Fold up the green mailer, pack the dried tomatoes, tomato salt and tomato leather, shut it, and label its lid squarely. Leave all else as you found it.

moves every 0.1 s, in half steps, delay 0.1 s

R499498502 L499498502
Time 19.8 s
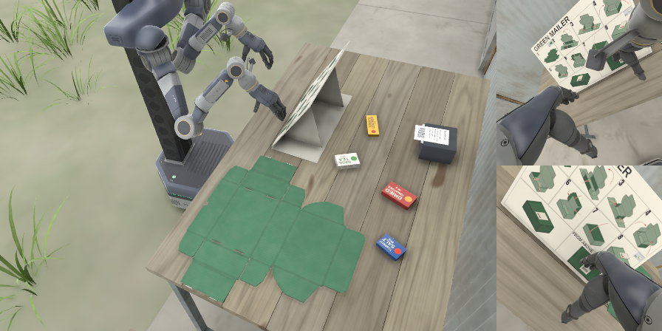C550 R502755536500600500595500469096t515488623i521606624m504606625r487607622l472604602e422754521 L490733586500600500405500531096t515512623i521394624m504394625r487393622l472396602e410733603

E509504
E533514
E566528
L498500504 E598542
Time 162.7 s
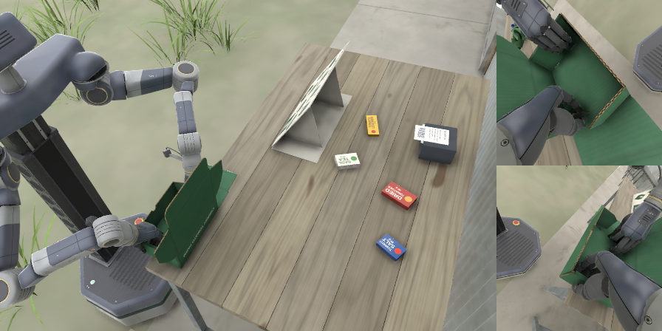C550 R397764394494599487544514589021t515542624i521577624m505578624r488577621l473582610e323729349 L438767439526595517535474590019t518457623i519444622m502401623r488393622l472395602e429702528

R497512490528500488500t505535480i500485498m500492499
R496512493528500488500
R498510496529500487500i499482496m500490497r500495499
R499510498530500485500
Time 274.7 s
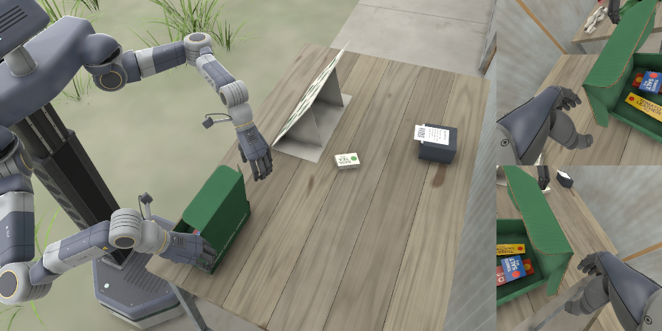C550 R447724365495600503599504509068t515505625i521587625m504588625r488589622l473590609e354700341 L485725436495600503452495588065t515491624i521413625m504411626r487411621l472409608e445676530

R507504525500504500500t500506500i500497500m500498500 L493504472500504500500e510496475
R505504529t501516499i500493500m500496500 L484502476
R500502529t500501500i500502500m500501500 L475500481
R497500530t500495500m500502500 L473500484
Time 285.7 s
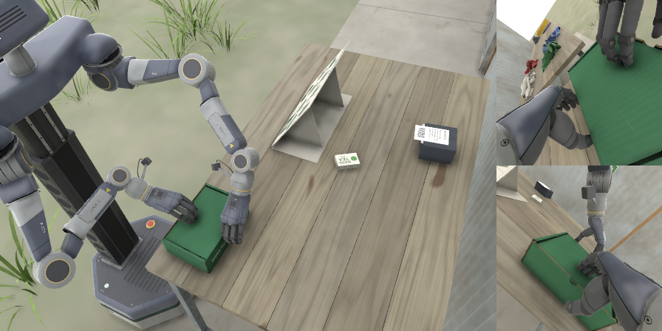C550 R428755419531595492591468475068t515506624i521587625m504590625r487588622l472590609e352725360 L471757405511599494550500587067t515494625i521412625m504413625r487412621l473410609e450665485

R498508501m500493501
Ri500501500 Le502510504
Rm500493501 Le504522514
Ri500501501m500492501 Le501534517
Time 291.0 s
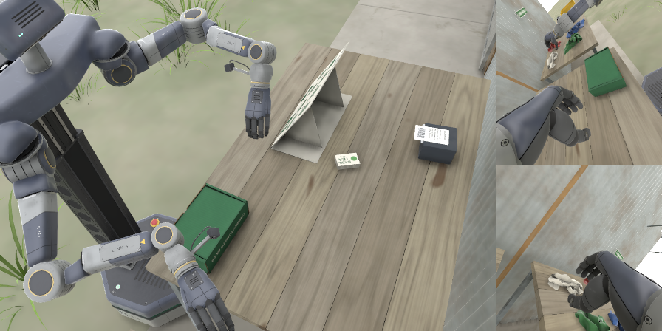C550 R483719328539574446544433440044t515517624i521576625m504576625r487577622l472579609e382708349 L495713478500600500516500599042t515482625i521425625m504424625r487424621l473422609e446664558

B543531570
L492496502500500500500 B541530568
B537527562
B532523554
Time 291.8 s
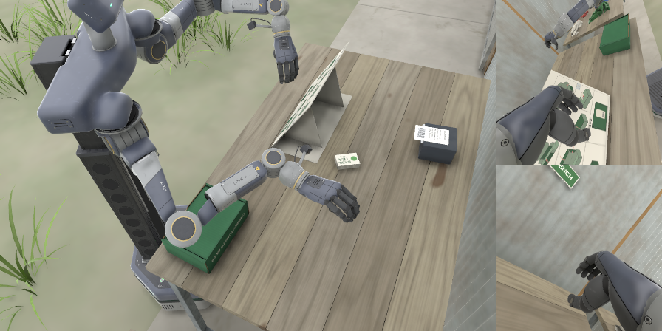C550 R552718393554574461561433457044t515517624i521576625m504576625r487577622l472579609e444708376 L515714540500600500484500599042t515482625i521425625m504424625r487424621l473422609e443664596

B510500511
B519500522
B529501534
B537502543
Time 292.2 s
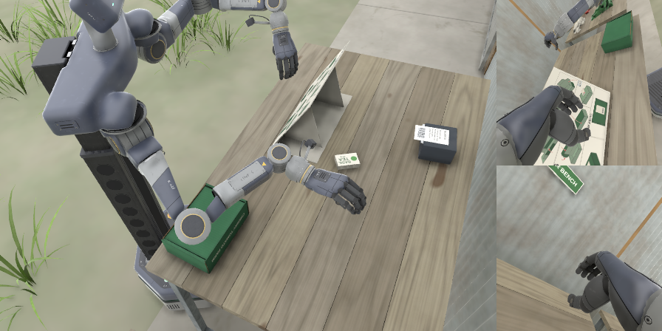C550 R560718400557574464562433460044t515517624i521576625m504576625r487577622l472579609e459708381 L516712545501600500479500598042t515482625i521425625m504424625r487424621l473422609e444664599

B544502549
B548502554
B549503557
B549503558
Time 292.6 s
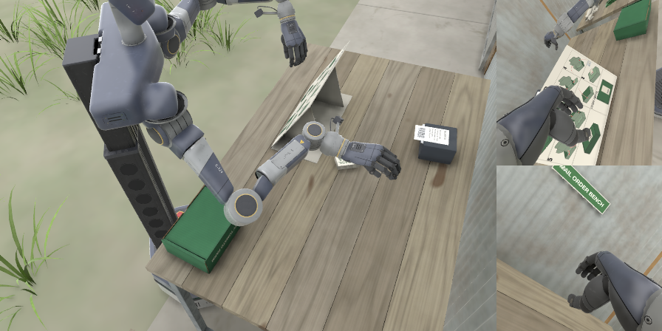C550 R592719432561574474568433471044t515517624i521576625m504576625r487577622l472579609e494708397 L526713568500600500464500593042t515482625i521425625m504424625r487424621l473422609e444664610

B548503557
B546503554
B541502548
B534501540
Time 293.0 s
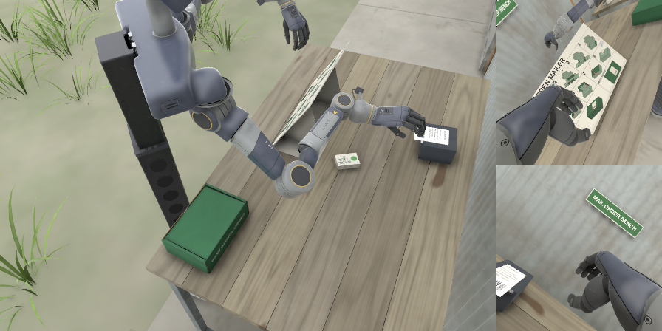C550 R620719476565574485573433484044t515517624i521576625m504576625r487577622l472579609e526708419 L530713597500600500447500585042t515482625i521425625m504424625r487424621l473422609e441664621

B526501531
B518501521
B509500510
hold
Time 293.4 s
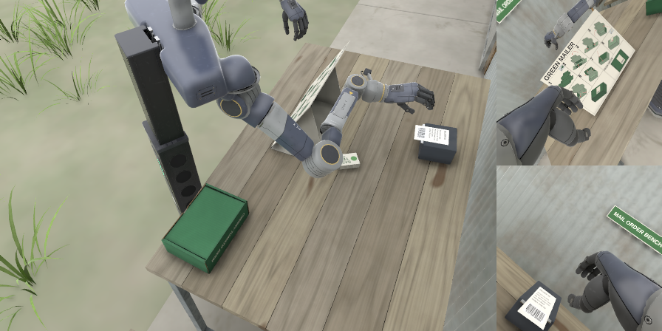C550 R628718493566574490574433489044t515517624i521576625m504576625r487577622l472579609e539708430 L529713608500600500441500581042t515482625i521425625m504424625r487424621l473422609e439664625

hold
hold
hold
hold
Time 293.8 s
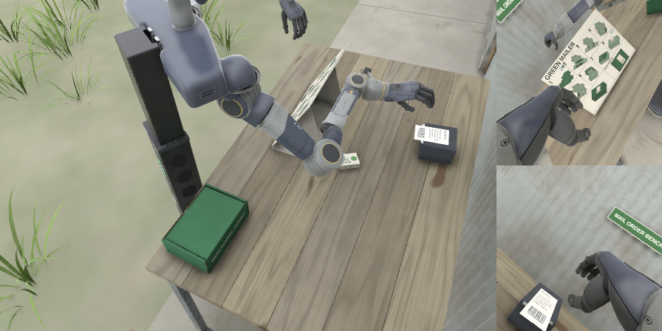C550 R627718492566574490573433489044t515517624i521576625m504576625r487577622l472579609e539708430 L529713607500600500441500581042t515482625i521425625m504424625r487424621l473422609e440664625

hold
hold
hold
hold
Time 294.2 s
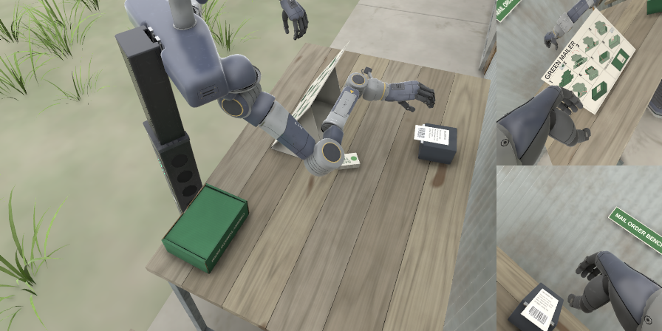C550 R628719492566574490573433489044t515517624i521576625m504576625r487577622l472579609e539708430 L529713607500600500441500581042t515482625i521425625m504424625r487424621l473422609e440664625

R497530505
R497562510
R498574512500498500500e490524515
R497572514e491520516
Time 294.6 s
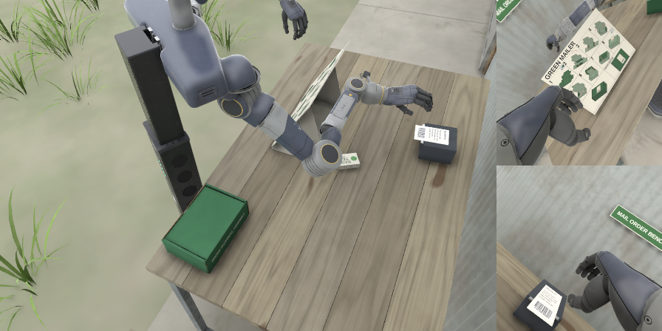C550 R628727494566574490574433489044t515517624i521576625m504576625r487577622l472579609e537712432 L529713607500600500441500581042t515482625i521425625m504424625r487424621l473422609e440664625

R496570511e492522518
R495566509e492520518
R496540507
R497512501
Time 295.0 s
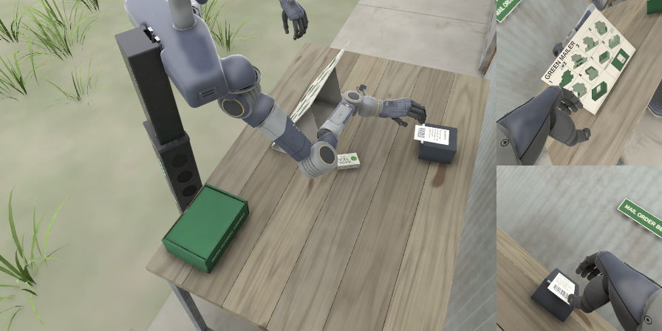C550 R627742497566574490574433490044t515517624i521576625m504576625r487577622l472579609e535716435 L529713607500600500441500581042t515482625i521425625m504424625r487424621l473422609e440664625

R498500499
hold
R498502499t500504500i500496500m500496500r500495500l500497500
R498526499498498495500t500505500i500495500r500494500l500496500
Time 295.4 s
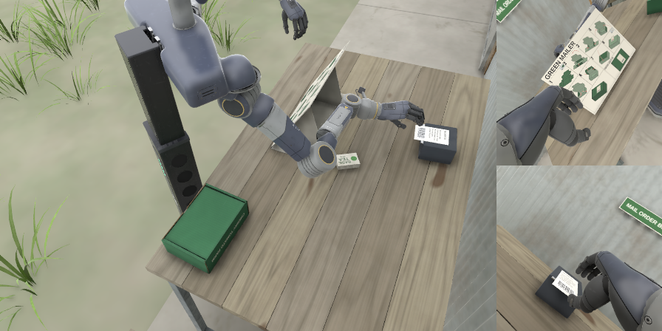C550 R627743497566574491574433489043t515518624i521575625m504575625r487576622l472578609e535716435 L529713607500600500441500581042t515482625i521425625m504424625r487424621l473422609e440664625

R497550501499498490500i500495500m500496500r500494500l500496500
R507550499499498490500t500504500i500495500m500496500r500494500l500496500
R519536499499498493500t500504500i500495500m500496500r500494500l500496500
R527518497t500504500i500495500m500496500r500494500l500495500
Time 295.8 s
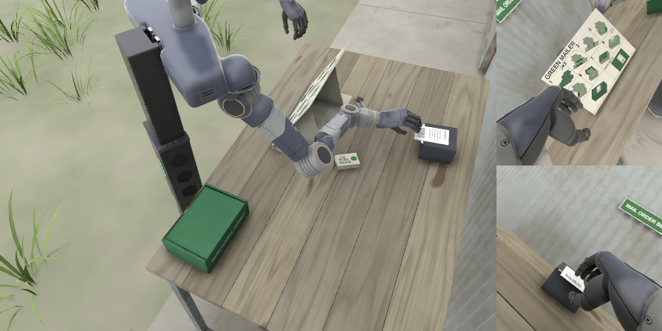C550 R630754497571570491569428491029t515524624i521568626m504569625r487567622l472572609e533719438 L529713607500600500441500581042t515482625i521425625m504424625r487424621l473422609e440664625

R531504494t500504500i500494500m500496500r500494500l500495500
R520498493t500504500i500495500m500496500r500494500l500495500
R505498498t500504500i500494500m500496500r500494500l500495500
Rt500504500i500494500m500496500r500494499l500494500
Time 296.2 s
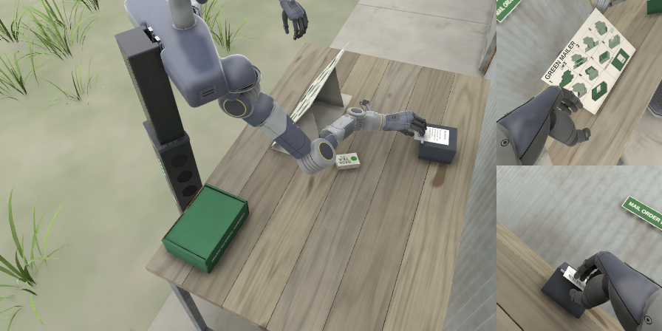C550 R634754496571570491569428491019t515529624i521561626m504564625r487559622l472566609e535718440 L529713607500600500441500581042t515482625i521425625m504424625r487424621l473422609e440664625

Rt500505500i500494500m500496500r500494499l500494500
Rt500505500i500494500m500496501r501494500l500494500
Rt500505500i500494500m500496501r501495500l500494500
Rt500505500i500494500m500495500r500496500l500494500
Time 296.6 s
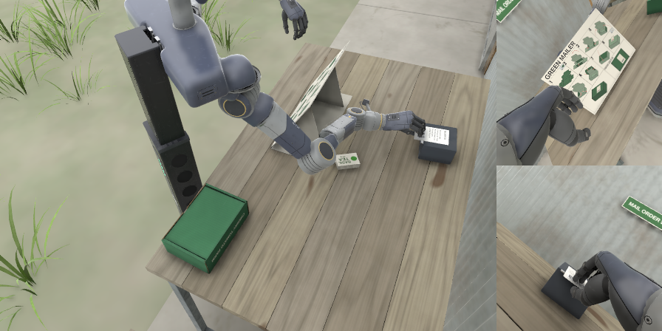C550 R634754496571570491569428491009t515534624i521555626m504560626r488553622l472559610e535718440 L529713607500600500441500581042t515482625i521425625m504424625r487424621l473422609e440664625

Rt500505500i500499499m500494499l501494500
Rt500506500i500500499m500494500
Rt500502499i500500499m500495500
Rt500506498i500495498m500500499r500497500l500496500
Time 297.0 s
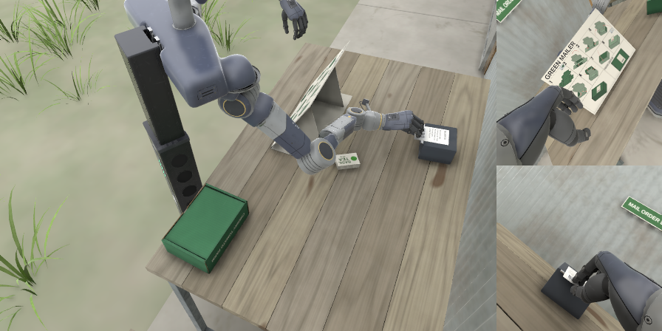C550 R634753496571569491569428491004t515534626i521552626m504554626r487551621l473553610e535718440 L529713607500600500441500581042t515482625i521425625m504424625r487424621l473422609e440664625

Rt501512496i500492497m500499498r500496500l500496500
hold
Ri500495498r501498499
Rr501497499
hold
Rt500514496r500498499
hold
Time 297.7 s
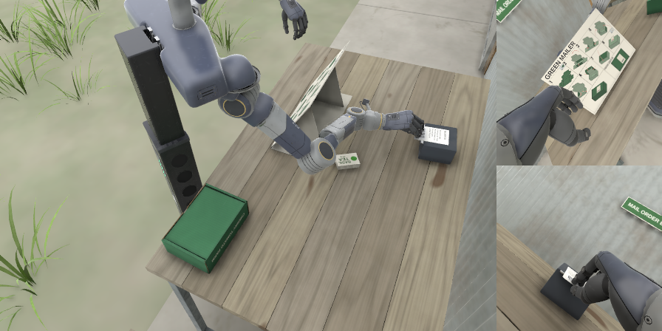C550 R634753496571569491569428491002t515534625i521549625m504554624r487549622l473549610e535718440 L529713607500600500441500581042t515482625i521425625m504424625r487424621l473422609e440664625

Rt501516495i499495498m500499500r501497499
hold
Rt501513496r501497499
Rt500504499i500498500r500499499
Rt500499500i500501500m500502500r499501500l500501500
